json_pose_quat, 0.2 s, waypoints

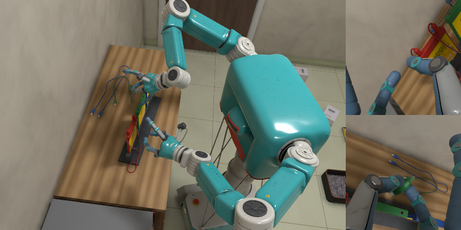R 501 -202 279, 71 -43 -57, -61 -78 -17, 6, tips 0 -8 122, 75 0 122, 0 11 122, -75 0 122. L 478 33 265, 62 -75 -21, -77 -64 1, 16, tips 0 15 123, 96 0 108, 0 -15 123, -96 0 108. Base. Camera 589 669 1196, -18 -60 -78, -98 21 6
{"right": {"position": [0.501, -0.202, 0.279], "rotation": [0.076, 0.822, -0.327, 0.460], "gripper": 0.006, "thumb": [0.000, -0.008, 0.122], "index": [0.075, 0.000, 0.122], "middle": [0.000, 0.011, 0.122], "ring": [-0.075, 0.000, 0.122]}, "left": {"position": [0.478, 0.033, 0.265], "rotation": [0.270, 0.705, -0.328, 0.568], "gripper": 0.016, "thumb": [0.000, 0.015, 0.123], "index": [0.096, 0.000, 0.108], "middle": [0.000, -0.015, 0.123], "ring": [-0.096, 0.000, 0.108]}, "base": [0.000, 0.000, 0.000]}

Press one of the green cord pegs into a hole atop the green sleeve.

{"right": {"position": [0.494, -0.185, 0.279], "rotation": [0.073, 0.819, -0.261, 0.506], "gripper": 0.000, "thumb": [0.000, 0.016, 0.103], "index": [0.076, 0.000, 0.122], "middle": [0.000, -0.024, 0.091], "ring": [-0.076, 0.000, 0.122]}, "left": {"position": [0.477, 0.033, 0.265], "ring": [-0.096, 0.000, 0.109]}}
